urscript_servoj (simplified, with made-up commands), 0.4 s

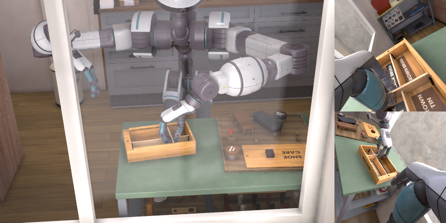R joints 120 72 -59 109 107 -79 -15, 661 -330 206, 0 0 -100, 58 82 0, 119, tips 21 -14 152, 30 130 154, 6 130 155. L joints 132 43 -95 100 103 -48 -16, 778 41 50, 4 -6 -100, -38 92 -7, 0, tips 22 -46 153, 30 -65 155, 6 -67 154. Torso joints 285. Camera 2318 293 1002, -87 -15 -47, -15 99 -4
right: servoj([2.0927, 1.2577, -1.0313, 1.9065, 1.8711, -1.3726, -0.2648])
right: rq_move(0)
right: set_thumb([0.021, -0.014, 0.152])
right: set_index([0.030, 0.130, 0.154])
right: set_middle([0.006, 0.130, 0.155])
left: servoj([2.2964, 0.7580, -1.6571, 1.7409, 1.7989, -0.8403, -0.2721])
left: rq_move(255)
left: set_thumb([0.022, -0.046, 0.153])
left: set_index([0.030, -0.065, 0.155])
left: set_middle([0.006, -0.067, 0.154])
set_torso([0.285])

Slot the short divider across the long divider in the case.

left: servoj([2.2838, 0.7583, -1.6600, 1.7424, 1.7881, -0.8295, -0.2729])
left: set_thumb([0.023, -0.059, 0.148])
left: set_index([0.030, -0.056, 0.151])
left: set_middle([0.006, -0.062, 0.151])
